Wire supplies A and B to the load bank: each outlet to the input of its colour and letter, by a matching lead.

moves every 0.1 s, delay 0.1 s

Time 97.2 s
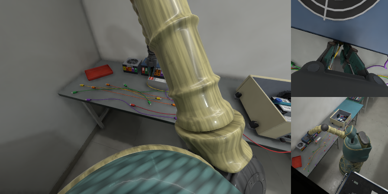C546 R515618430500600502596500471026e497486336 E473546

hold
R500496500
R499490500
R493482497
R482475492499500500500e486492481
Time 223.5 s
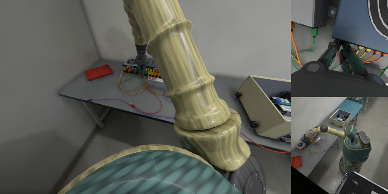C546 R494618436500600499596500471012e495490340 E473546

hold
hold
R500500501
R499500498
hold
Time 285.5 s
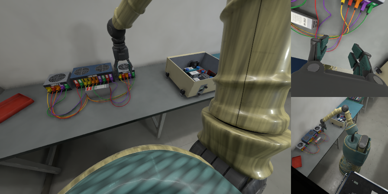C546 R466587390500600500595500530070e544465324 E473546

hold
hold
hold
hold
hold
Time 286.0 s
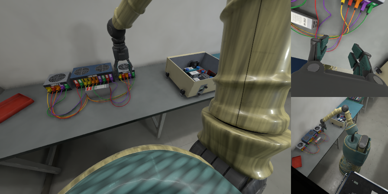C546 R466587390500600500595500530070e544465324 E473546

done
